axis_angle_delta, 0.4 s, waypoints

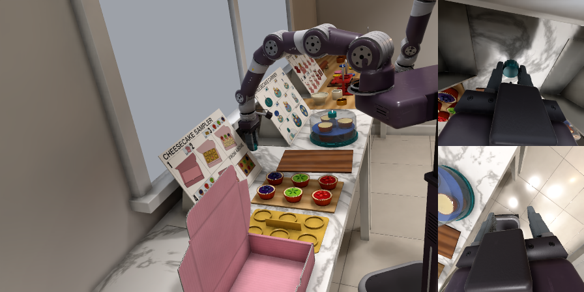R 425 -138 156, 33 5 -94, 13 -99 0, 69. L 471 487 61, -1 -1 -100, 78 -63 0, 35. Base. Camera -912 774 686, 91 -9 -39, -17 -97 -17

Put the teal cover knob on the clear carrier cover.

right position: 0.0 0.0 0.0
left position: 0.3 -10.1 9.5; rotation: 0.00 0.01 1.00 24.2; gripper: 2.0
